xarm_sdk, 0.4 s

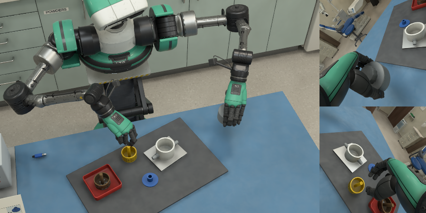R 516 -55 986, 1 0 -100, 72 69 1, 25, tips 15 27 124, 24 67 126, 6 67 125, -10 40 66, -21 39 60. L 519 337 1014, 0 -1 -100, -89 46 -1, 79, tips 15 1 125, 21 -97 127, 4 -89 126, -12 -92 122, -27 -93 108. Base. Camera 1546 -167 2294, -65 15 -74, 24 97 -1
right.set_servo_cartesian([516.5, -55.0, 986.3, 179.6, 0.1, 133.8])
right.set_gripper_position(225)
right.move_thumb(14.6, 26.7, 124.3)
right.move_index(23.7, 67.1, 125.6)
right.move_middle(5.9, 67.0, 125.3)
right.move_ring(-9.9, 40.3, 66.0)
right.move_little(-21.5, 38.9, 59.5)
left.set_servo_cartesian([518.7, 337.2, 1014.1, -179.5, -0.7, -117.2])
left.set_gripper_position(702)
left.move_thumb(15.0, 1.1, 124.9)
left.move_index(20.6, -97.1, 126.8)
left.move_middle(3.9, -89.3, 126.2)
left.move_ring(-12.4, -92.0, 121.8)
left.move_little(-27.0, -92.6, 108.0)
base.move(0.0, 0.0, 0.0)

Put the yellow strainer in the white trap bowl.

right.set_servo_cartesian([512.6, -50.3, 974.9, 179.7, -0.2, 133.9])
right.set_gripper_position(228)
right.move_thumb(14.7, 26.6, 124.3)
right.move_index(24.0, 68.1, 125.6)
right.move_ring(-9.9, 40.4, 66.2)
right.move_little(-21.6, 39.2, 59.3)
left.set_servo_cartesian([518.9, 336.8, 1014.4, -179.5, -0.6, -117.2])
left.set_gripper_position(568)
left.move_thumb(15.6, -17.8, 125.9)
left.move_index(19.9, -91.4, 127.9)
left.move_middle(4.5, -82.3, 124.8)
left.move_ring(-12.4, -92.2, 121.8)
left.move_little(-27.1, -93.3, 107.7)
